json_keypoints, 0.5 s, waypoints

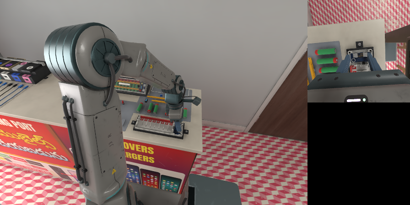R -79 -388 44, -24 -1 -97, 0 100 -1, 49. Base. Head -77 42. Camera -58 69 584, 16 -72 -68, -98 -22 0
{"arm": {"points": [-50.1, -387.8, 160.4, -79.3, -422.9, 44.2, -79.1, -354.0, 43.7]}, "base": [0.0, 0.0, 0.000], "head": [-1.351, 0.742]}

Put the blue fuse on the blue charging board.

{"arm": {"points": [-13.1, -501.1, 182.5, -15.8, -516.5, 62.3, -18.8, -482.2, 62.9]}}
